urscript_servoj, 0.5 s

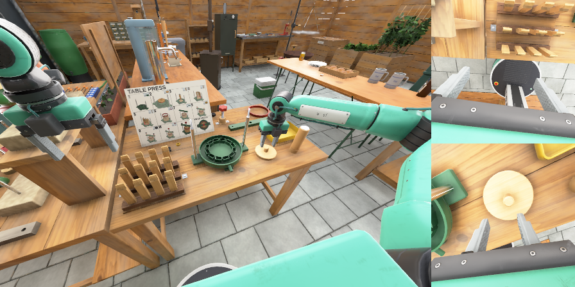R joints 99 63 -103 103 -87 84 -132, 566 -378 85, -1 0 -100, -14 -99 0, 47. L joints 123 53 -95 119 118 -98 68, 448 224 298, 0 0 -100, 0 -100 0, 110. Torso joints 523. Base. Camera 136 -20 541, 72 -17 -67, -23 -97 0
servoj([1.7354, 1.0993, -1.8036, 1.8005, -1.5134, 1.4694, -2.3082]) # right
rq_move(145) # right
servoj([2.1471, 0.9164, -1.6632, 2.0751, 2.0542, -1.7190, 1.1792]) # left
rq_move(0) # left
set_torso([0.523])
set_base([0.000, 0.000, 0.0000])

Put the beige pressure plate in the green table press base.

servoj([1.7293, 1.0879, -1.8493, 1.7428, -1.5272, 1.4241, -2.3442]) # right
servoj([2.1482, 0.9159, -1.6626, 2.0743, 2.0557, -1.7204, 1.1795]) # left
